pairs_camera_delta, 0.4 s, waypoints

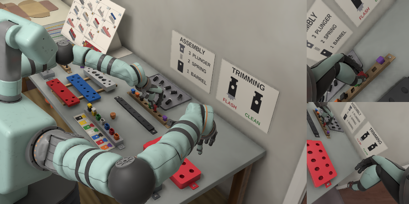R 153 133 1071, -2 80 59, 56 -48 67, 37, tips 13 14 105, 18 65 105, 3 64 106. L 8 14 1463, -3 81 59, -81 33 -49, 11, tips 13 -26 105, 18 -49 106, 4 -50 105. Base. Camera 934, 3 -80 -60

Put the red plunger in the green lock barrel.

R: position x=+0 y=+0 z=+0 grip=+1 thumb thumb_x=+0 thumb_y=+0 thumb_z=+0 index index_x=+0 index_y=+0 index_z=+1 middle middle_x=+0 middle_y=+0 middle_z=+0 | L: position x=-51 y=-19 z=-32 grip=-11 thumb thumb_x=+1 thumb_y=-9 thumb_z=-2 index index_x=+0 index_y=+4 index_z=-2 middle middle_x=+0 middle_y=+2 middle_z=-1 | base forward=+0 left=+0 turn_left=+0.0
